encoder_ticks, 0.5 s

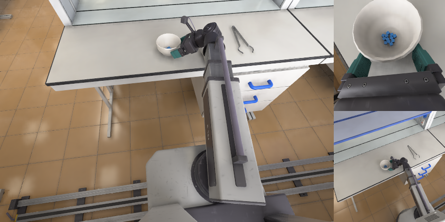R joints 11 61 78 50 -75 103, 652 21 39, 39 67 -63, 86 -51 0, 94. Torso joints 534. Camera 20 161 547, 48 -6 -88, -13 -99 0
2172,61,78,2612,1196,3216,94,534

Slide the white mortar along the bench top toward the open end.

2046,64,81,2588,1253,3270,94,535
